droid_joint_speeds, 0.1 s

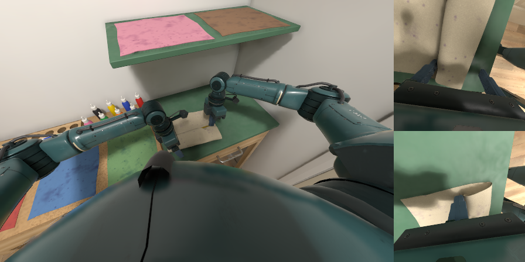R joints 65 38 -79 87 81 -85 -52, 465 -171 820, -15 11 -98, -98 -17 13, 0. L joints 60 24 -82 102 66 -79 -5, 393 3 818, -1 -22 -98, -98 -17 5, 98. Torso joints 391. Base. Head -13 54. Camera 100 -16 1309, 57 -13 -81, -22 -97 0

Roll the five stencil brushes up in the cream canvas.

[-0.01, -0.04, 0.00, 0.01, -0.02, 0.00, 0.05, 1.00, 0.00, 0.00, 0.00, 0.00, 0.00, 0.00, 0.00, 0.11, 0.000, 0.000, 0.000, 0.00, 0.00, 0.00]
